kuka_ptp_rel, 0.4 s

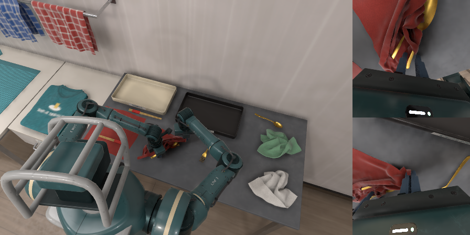R joints 70 25 -83 81 -108 86 31, 505 -106 35, 0 -1 -100, 42 -91 1, 3. L joints 80 15 -105 99 77 -74 46, 383 3 16, 0 0 -100, -66 -75 0, 21. Torso joints 446. Base. Camera -62 -287 1122, 52 21 -83, 34 -94 -3

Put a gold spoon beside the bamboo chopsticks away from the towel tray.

R: GRIP(4.9)
L: GRIP(8.5)
